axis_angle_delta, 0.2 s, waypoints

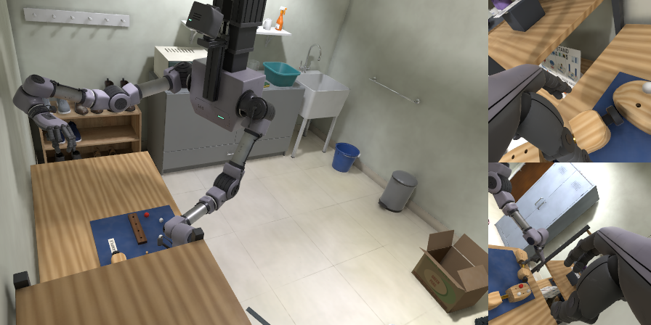R 665 -179 472, 11 48 -87, -23 86 45, 54, tips 15 12 125, 24 81 126, 5 81 126, -11 40 66, -27 38 60. L 627 334 111, 7 -15 -99, -78 -63 4, 96, tips 15 12 123, 26 -105 125, 5 -106 125, -11 -39 70, -27 -37 63. Base. Camera 1178 869 1200, -73 -43 -54, -59 78 18

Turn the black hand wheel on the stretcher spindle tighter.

right position: 0.0 0.0 0.0; rotation: -0.02 0.53 -0.85 0.5; gripper: 5.3; thumb: 0.0 0.0 0.0; index: 0.0 0.0 0.0; ring: 0.0 0.0 -0.1; little: 0.0 0.0 0.0
left position: 0.0 -0.1 -0.5; rotation: -0.73 -0.47 -0.49 0.9; thumb: 0.0 -0.6 0.1; index: 0.0 0.2 0.1; middle: 0.0 0.3 0.0; ring: 0.0 0.0 -0.4; little: 0.0 0.1 -0.2
base: 0.0 0.0 0.0
